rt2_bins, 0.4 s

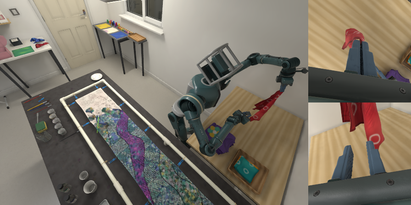R 392 166 1006, 31 93 -19, 95 -32 0, 24. L 448 304 1237, 39 15 -91, 38 -92 1, 2. Base. Camera 248 -818 1830, -44 47 -76, 70 71 3

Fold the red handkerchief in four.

0 130 154 127 132 126 133 199 128 128 128 128 128 128 249 128 128 128
